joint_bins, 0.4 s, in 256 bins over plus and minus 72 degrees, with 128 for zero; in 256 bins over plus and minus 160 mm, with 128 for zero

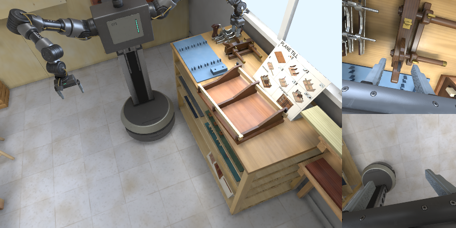R joints -28 133 17 121 -54 22 145, 419 -438 214, 0 0 -100, 0 -100 0, 110. L joints -11 127 -46 90 -30 36 -173, 273 744 175, 0 0 -100, 100 -1 0, 56. Torso joints 763. Base. Camera 1567 -121 1216, -60 14 -79, 34 94 -9

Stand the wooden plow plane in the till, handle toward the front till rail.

128 128 128 128 128 128 127 255 113 125 126 108 142 141 129 129 128 128 128 128
